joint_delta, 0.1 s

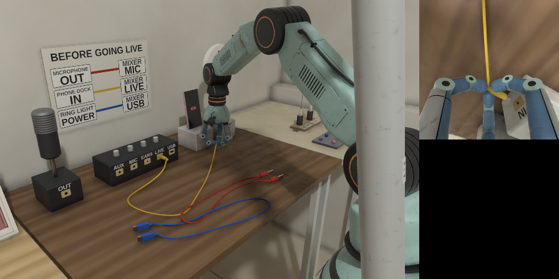R joints 19 39 73 4 58 -20, 550 -192 33, -1 0 -100, 100 -1 -1, 8, tips 0 -12 131, 10 6 131, -11 6 131. Torso joints 157. Base. Camera -166 620 493, 63 -68 -38, -73 -68 0

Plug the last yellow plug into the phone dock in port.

R499501499498495501492t500506497i490495493m509496494 B500500500
